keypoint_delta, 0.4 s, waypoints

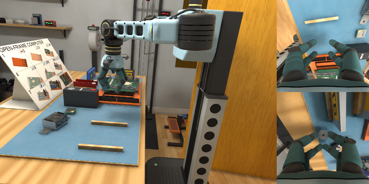R -138 353 1324, 0 100 0, -26 0 -97, 18, tips 19 -16 130, 19 18 131, -19 7 127, -19 -7 127. L -86 254 714, 1 100 0, -99 1 17, 31, tips 18 23 131, 19 -23 132, -19 -23 131, -19 23 131. Base. Camera 396, 2 35 94, 100 -6 0

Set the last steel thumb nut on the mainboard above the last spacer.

R476448436495500487510500514t500508497i500485495m500498500r500502500 L500500500496500500505500499i500500500m500500500r500500500 B500500500
